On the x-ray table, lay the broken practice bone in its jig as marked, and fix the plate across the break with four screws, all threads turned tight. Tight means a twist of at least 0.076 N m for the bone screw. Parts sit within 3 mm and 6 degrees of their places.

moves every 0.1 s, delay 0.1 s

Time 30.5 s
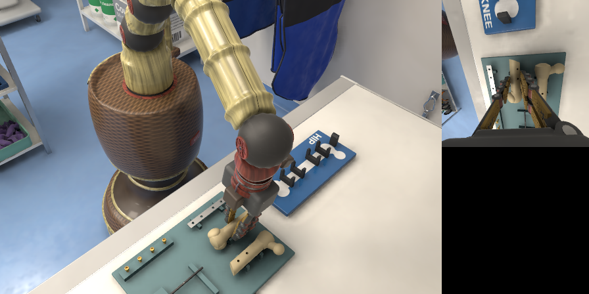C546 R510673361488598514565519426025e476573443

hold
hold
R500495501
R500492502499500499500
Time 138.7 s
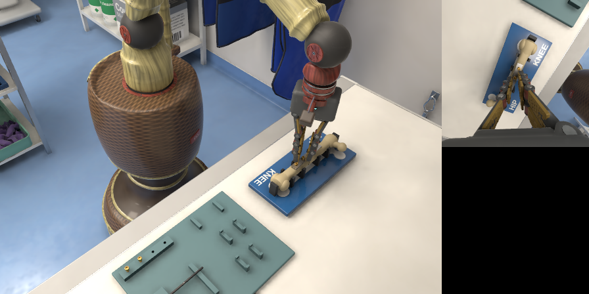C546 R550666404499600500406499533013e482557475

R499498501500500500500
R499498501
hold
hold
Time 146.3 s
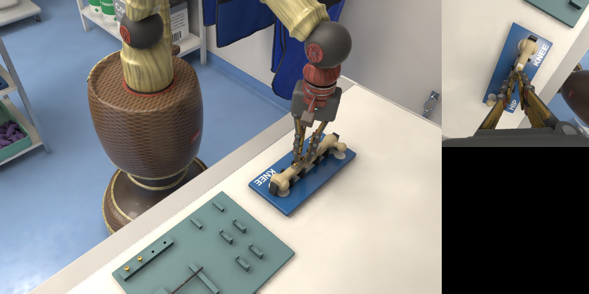C546 R550666404500600500406500533013e482557475

R500499501499500500500
hold
hold
hold
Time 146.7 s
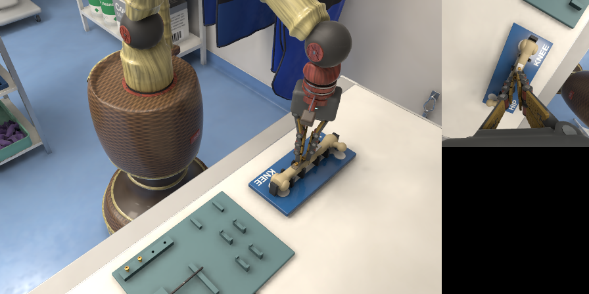C546 R550666404500600499406500533007e482556475

R500499501500513500500
R501499500500537500500
R502499499500554499500
R501499498500560499500
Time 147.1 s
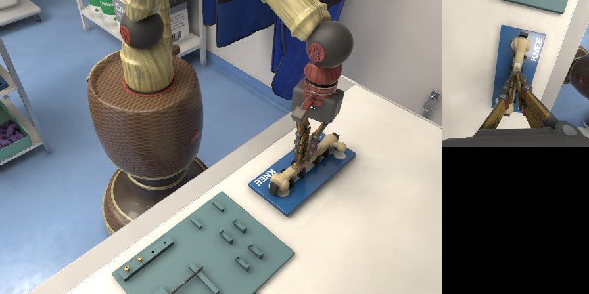C546 R551666404499600499430500571006e483557475

R500499498500561499500
R500499498500561499500
R499499498500561499500
R499499497500561499500
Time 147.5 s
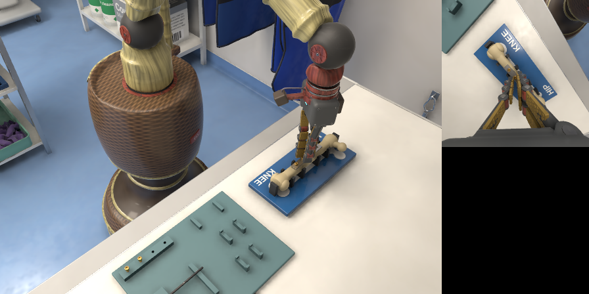C546 R551666402499600499511501599006e483557474

R498499498500561499500
R497499498500561499500
R497499499500548499510
R498499500500524500507
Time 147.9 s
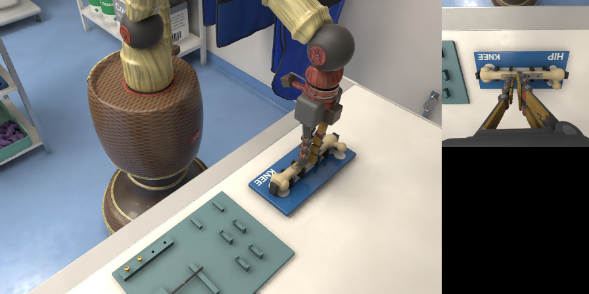C546 R550666401499600499581501559006e483558473

R499498500500507500500
hold
hold
hold
hold
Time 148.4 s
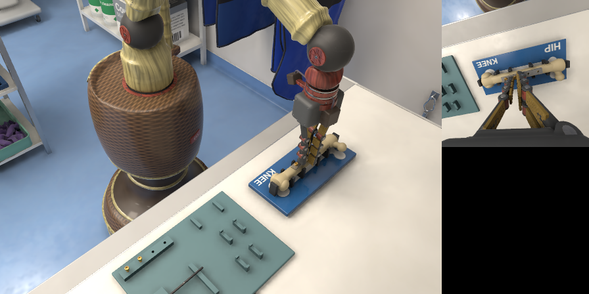C546 R550666401499600500584501554006e483558473

hold
hold
hold
R500498502500486500500
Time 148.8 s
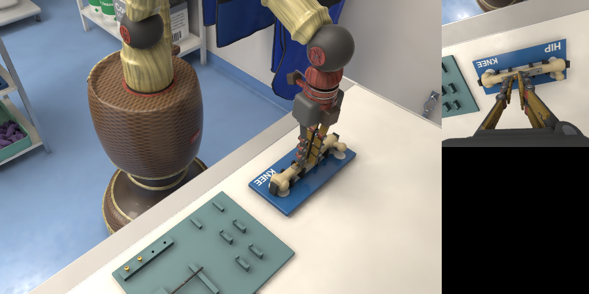C546 R550666401499600500584501554013e483558473

R501498503500463500500
R501498504500446501500
R501498504500440501500
R500498504500439500500
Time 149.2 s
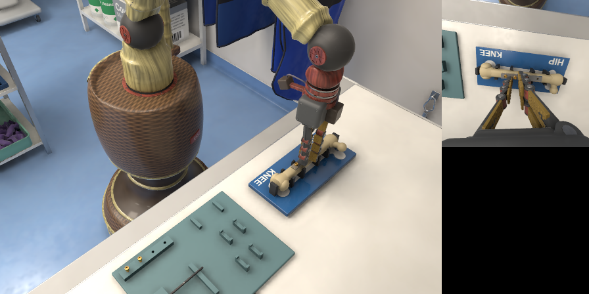C546 R551666402499600500542501591013e484558473

R499498504500439500500
R498499504500439500500
R498499504500439501500
R498499503499439501500
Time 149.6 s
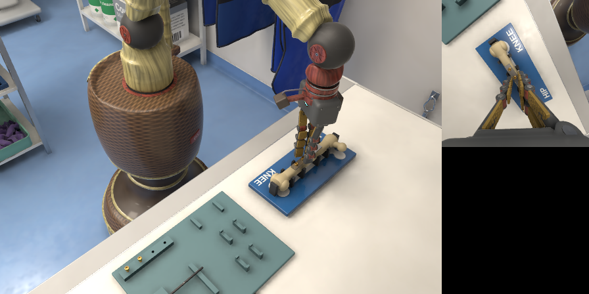C546 R551666403499600500456500590013e483557474

R497498503500439500500
R497498503500452500487
R498498501500476500500
hold
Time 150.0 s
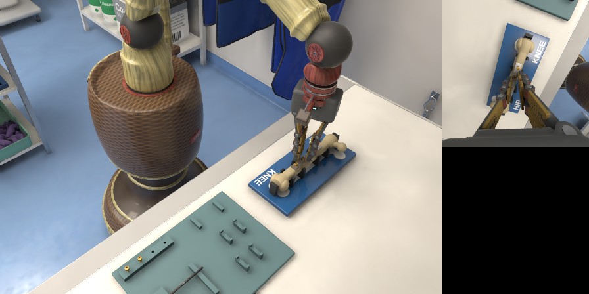C546 R550666404499600500406500535013e482557475

hold
R499499501500500500500
hold
hold
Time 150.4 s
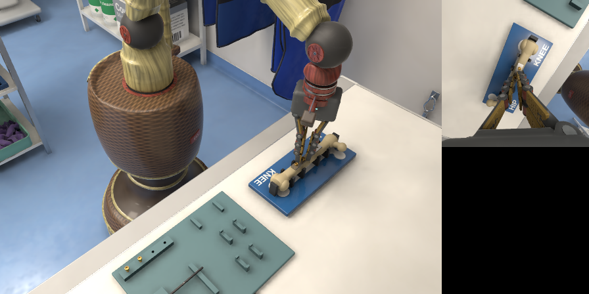C546 R550666404499600500406499533007e482557475

hold
hold
hold
R500499501500513500500
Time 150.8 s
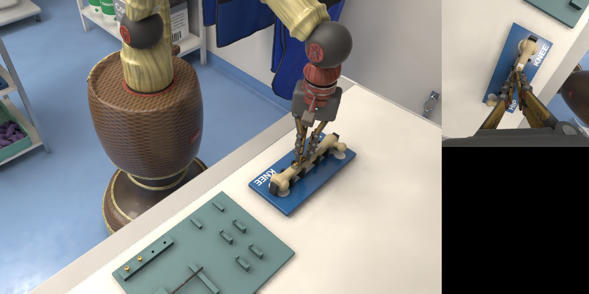C546 R550666404499600500406499533006e482557475

R501499500500537500500
R502499499500554499500
R502499498500560499500
R501499498500561499500
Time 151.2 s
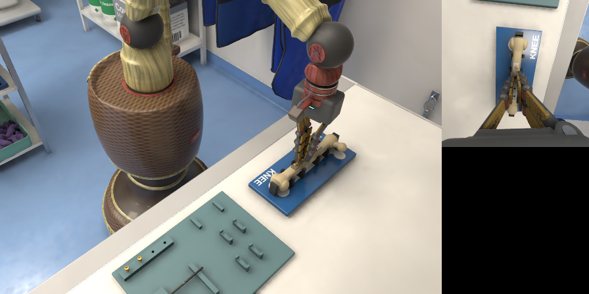C546 R551666403499600500438500579006e483557474

R500499498500561500500
R499499498500561499500
R499499498500561499500
R498499498500561499500
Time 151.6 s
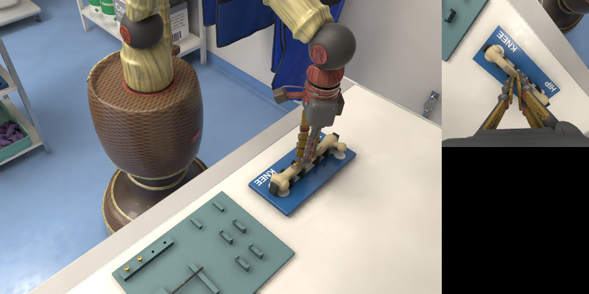C546 R551666402500600500522500597006e483558473

R497499498500561500500
R498499499500548500510
R498499500500524500507
hold
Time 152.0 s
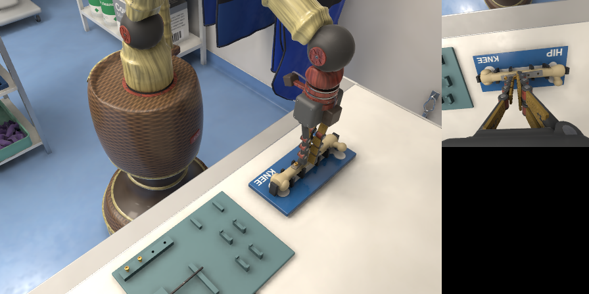C546 R550666401499600500583501556006e483558473

hold
R499498501499500500500
R500499501
R501499502500487500500
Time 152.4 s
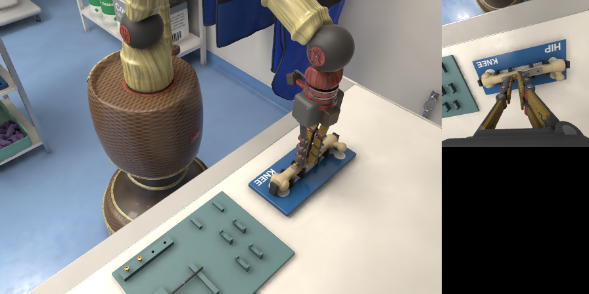C546 R550666401499600500584501554013e483558473

R501498502500463500500
R501497503500445500500
R501497504500439501500
R500498504500439501500
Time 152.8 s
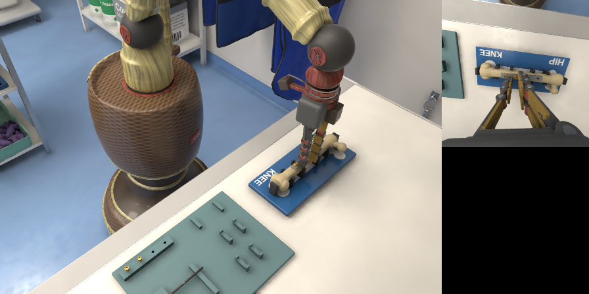C546 R551666402499600500552500586013e483558473

R500499504500439500500
R498499504500439500500
R498498504499439500500
R497498504499439500500
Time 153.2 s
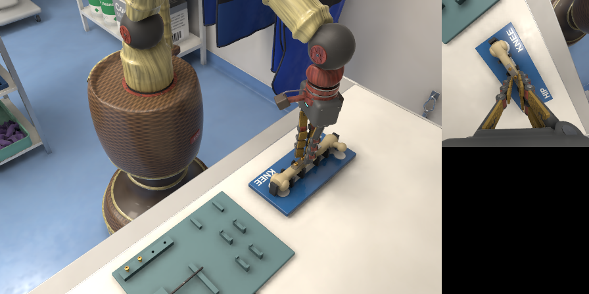C546 R551666403499600500455500589013e483557474

R497498503500439501500
R497498502500452501500
R499498501500476500500
hold
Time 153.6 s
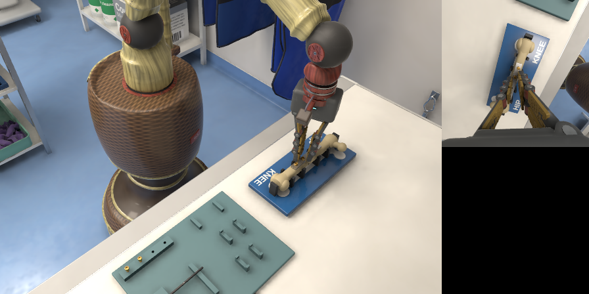C546 R550666404499600500406499534013e482557475

hold
R499498501500500500487
hold
hold
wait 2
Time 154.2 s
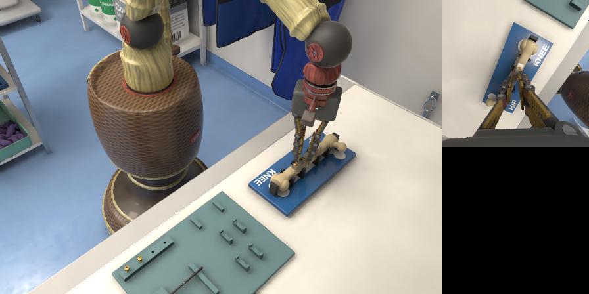C546 R550666404499600500406499533012e482557475

hold
hold
hold
R500499501500504500500
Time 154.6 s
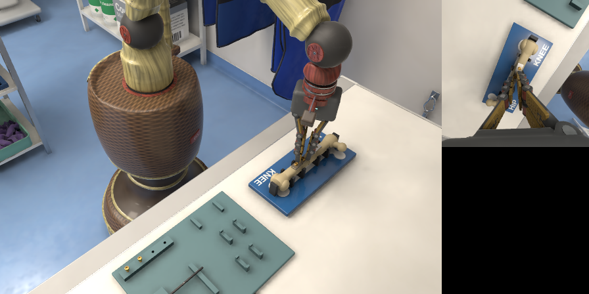C546 R550666404499600500406499533007e482557475

R501499500500525500500
R501499499500548500500
R501499498500559499500
R501499498500560499500
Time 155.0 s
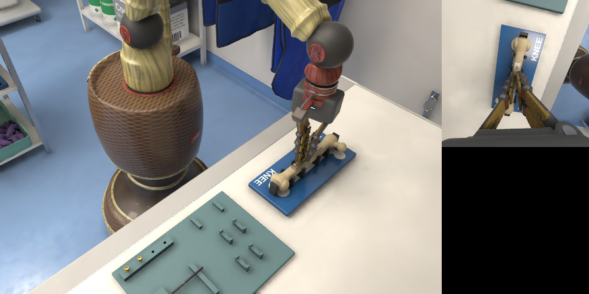C546 R551666404499600500430499572006e483557474

R500499498500561499500
R500499498500561500500
R499499498500561500500
R499499497500561499500
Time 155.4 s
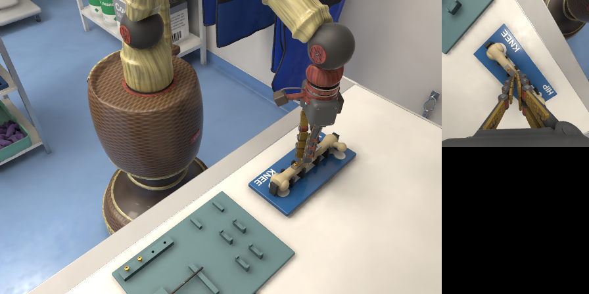C546 R551666402499600500511500599006e484558473

R498499498500561499500
R497499499500557499510
R498499500500536500507
R499498501500514500500
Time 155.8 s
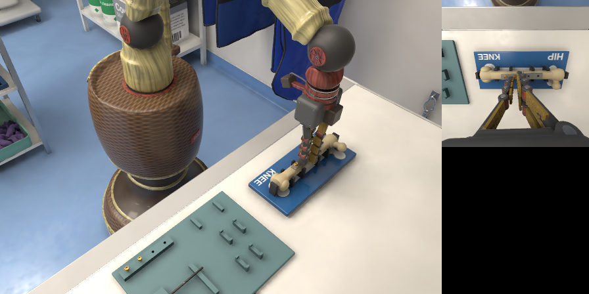C546 R550666401499600500577500564006e483558473

hold
R499498501
hold
R499498501499496500500
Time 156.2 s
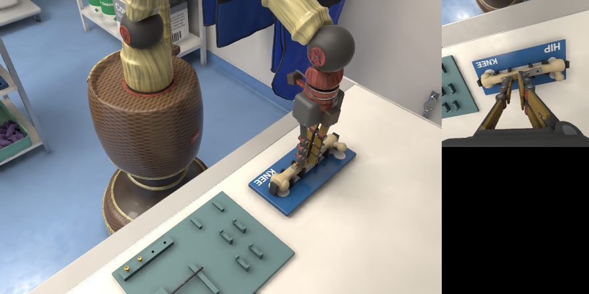C546 R550666401499600500584501554014e483558473

R501498501499479500500
R501498503500460500500
R501498503500450501500
R501498503500447501500
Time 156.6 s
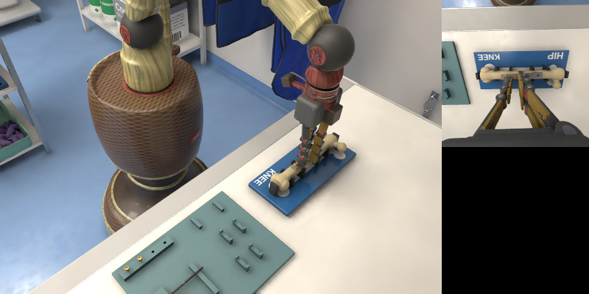C546 R551666402499600500557501582013e483558473

R500498504500447500500
R499498504500448500500
R499498504500448500500
R499498503500448501500
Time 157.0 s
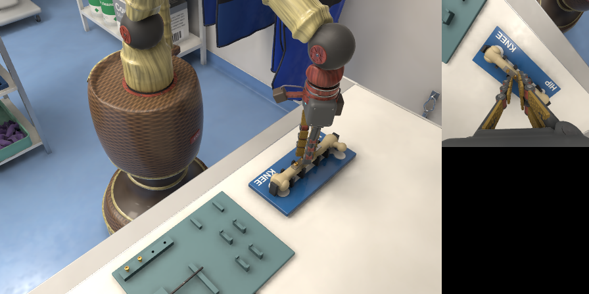C546 R551666403499600500494500600013e483558474

R498499503500448501500
R498499503500451500500
R498498502500469500500
R498498501499488500500
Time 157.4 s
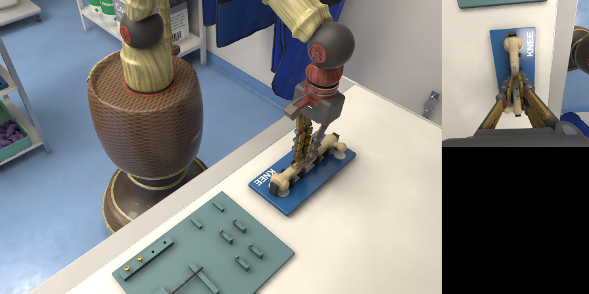C546 R551666404499600500423499564013e483557474

hold
hold
R500498501500498500500
R499498501500496500487
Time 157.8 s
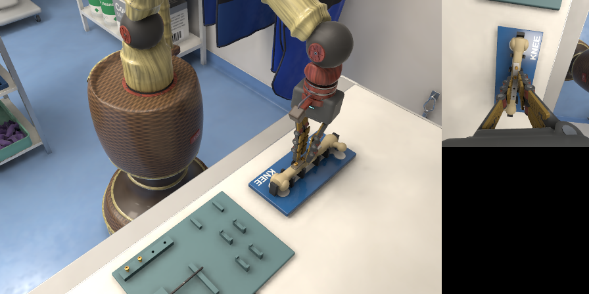C546 R550666404499600499420500560013e483557475

R499499501500497500500
hold
hold
hold
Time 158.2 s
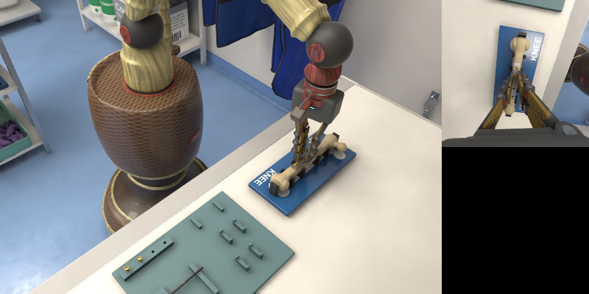C546 R550667404499600499418500558013e483557475

hold
R499498501
hold
R499498501500502500500
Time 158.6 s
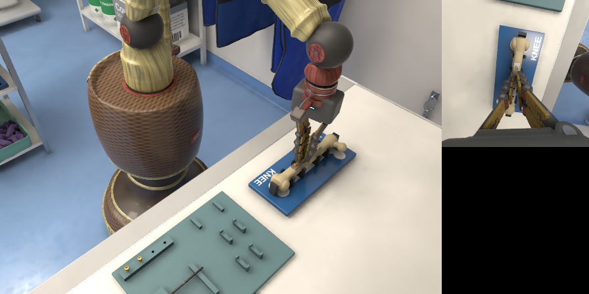C546 R550667404499600499418500558007e483557475

R500498500500516500500
R501498499500532499500
R501498499500541499500
R500498499500541499500
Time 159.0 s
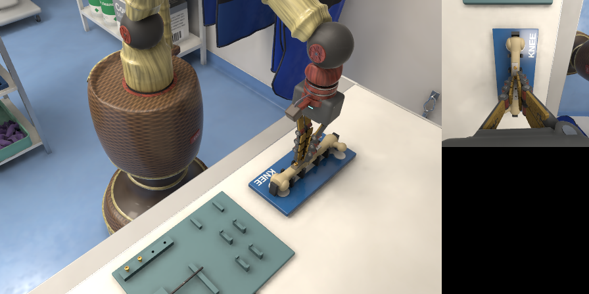C546 R551667403499600500440500580006e483557474

R500498499500536500500
R500499499500531500500
R500499499500528500500
R499499500500527500500
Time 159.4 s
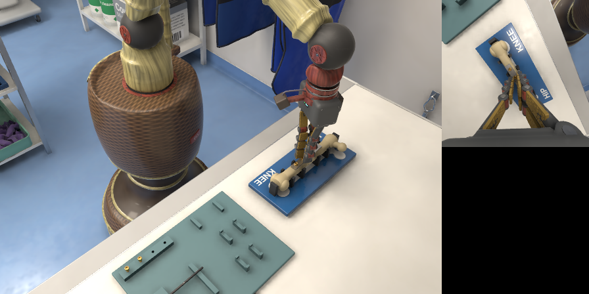C546 R551667403499600500486500599006e483558474

R499499500500527499500
R499499500500525499500
R499499501500516500500
R499499501
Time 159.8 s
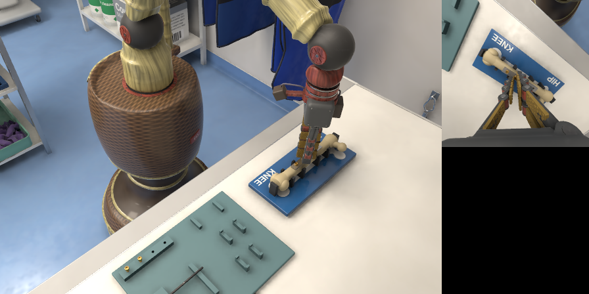C546 R551667402500600499522501597006e483558474

R499499501500502500500
hold
hold
R499499501500500500510
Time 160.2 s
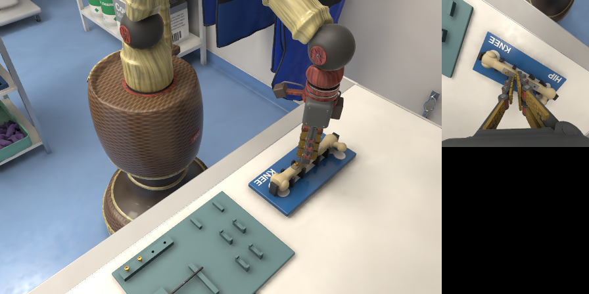C546 R551667402499600499525501597006e483558474

R499499501500500500507
hold
R499498501
hold
hold
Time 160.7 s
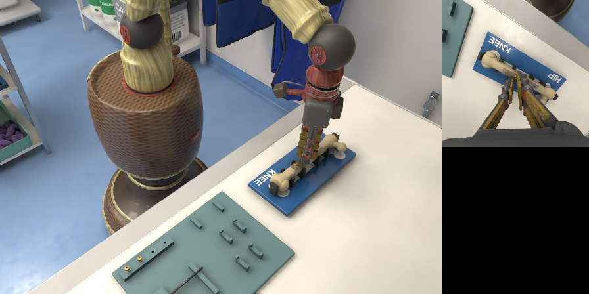C546 R551667402499600500525501597013e483558474

hold
hold
R500496501
R499493501500499500504
R494488498498497498500
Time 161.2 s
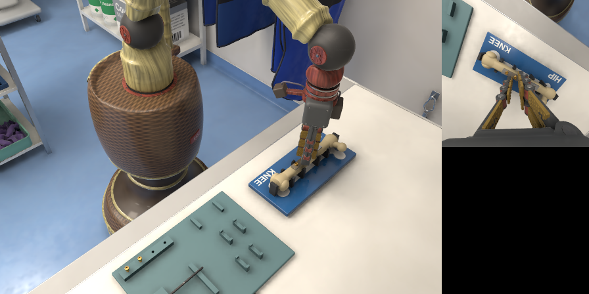C546 R551666402499600500525501597013e483558474

R487484492495494496500
R475481484490489494500
R464482477485483493500
R454485470482478493500
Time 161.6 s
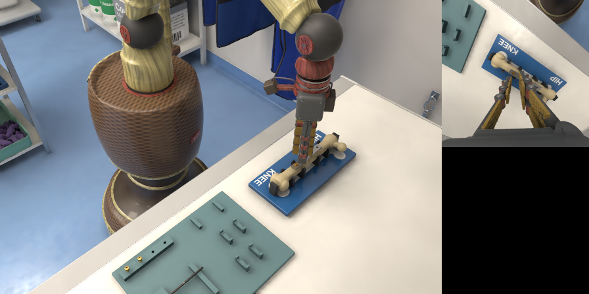C546 R544660397507599490513509599017e473551480

R449489466480476495500
R447493464482476500500
R446495464484476506500
R446497464488476510500
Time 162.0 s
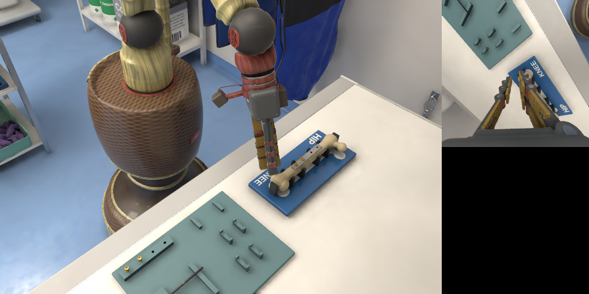C546 R522656383519593470480534592017e460548486

R446498465491477513500
R445499465492477514500
R445501465494476515500
R445503466499476515500
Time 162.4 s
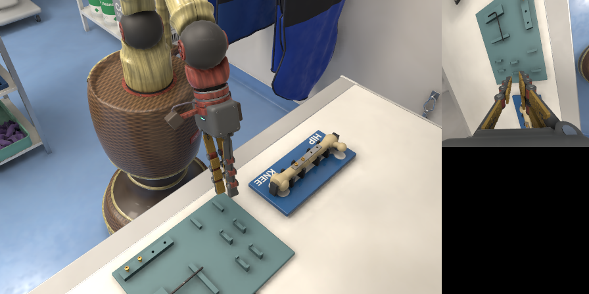C546 R503656369515592464448539577017e456548483

R446505466505476516500
R447508466511475515500
R448512468516475514500
R454516473517477511500
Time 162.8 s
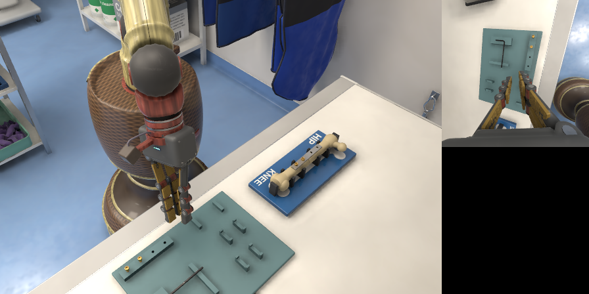C546 R477659353507597478415517550017e452556462

R463518479515481508500
R476515487511488505500
R487510494506494502500
R495504500502497501500
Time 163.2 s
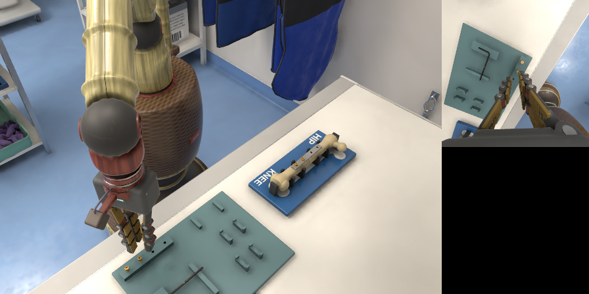C546 R463667345500600499405501530018e451566445

hold
hold
hold
R500499500
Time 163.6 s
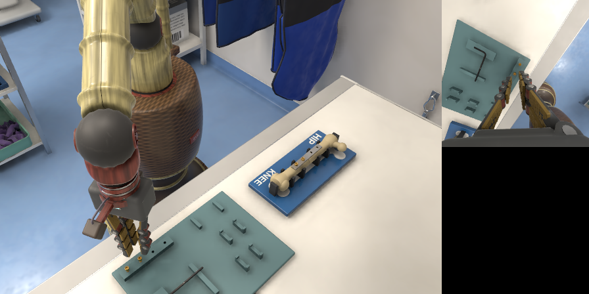C546 R462668345500600500404500528018e451566445

hold
hold
hold
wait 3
R500500501
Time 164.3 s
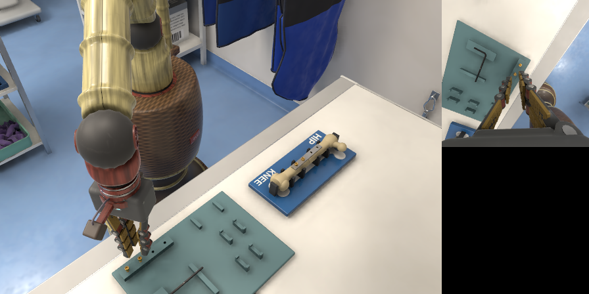C546 R463668344500600500404500528017e451567445

R500502501
R500505502
R500507502
R500509502
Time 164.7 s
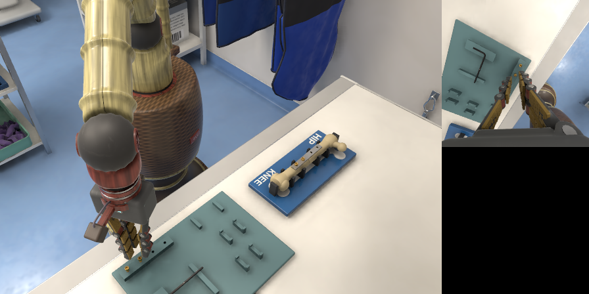C546 R463670345500600500404500528018e451567444

R499508501
R499507501
R500504501
R500503502
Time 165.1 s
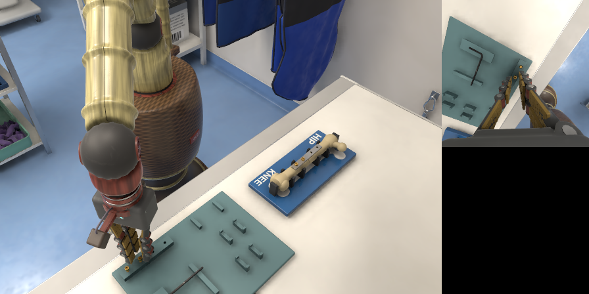C546 R463674344500600500404500528018e451568443

hold
R499499501
R499498501500500499483
hold
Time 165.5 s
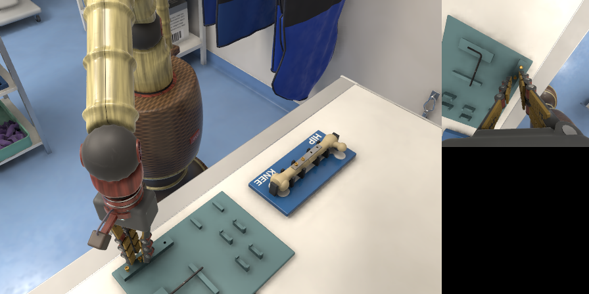C546 R463675345500600500404500528017e451568443

Re502500494
R500498501
hold
hold
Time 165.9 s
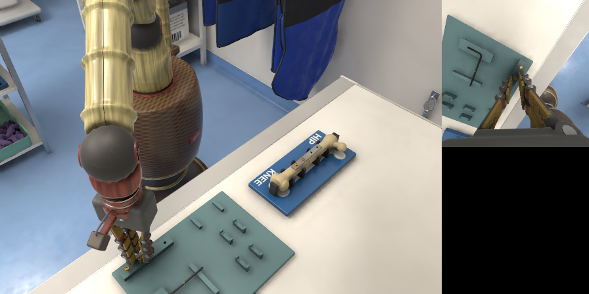C546 R463675345501600500404501528010e451568443

hold
hold
hold
hold
